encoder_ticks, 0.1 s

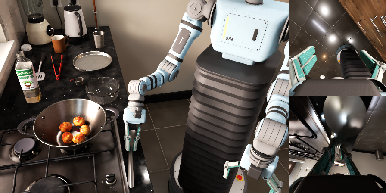R joints 24 11 81 29 -68 136, 558 -216 37, 60 27 -75, -60 78 -19, 15. L joints 63 0 41 0 -104 0, 552 211 117, 0 0 -100, 0 -100 0, 120. Torso joints 421. Camera 1098 182 793, -67 -42 -61, -54 84 1
2318,2172,2971,2374,1277,3592,15,2762,2047,2514,2047,868,2048,120,421

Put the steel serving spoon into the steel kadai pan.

2320,2173,2984,2373,1263,3599,0,2761,2047,2516,2047,867,2048,120,421
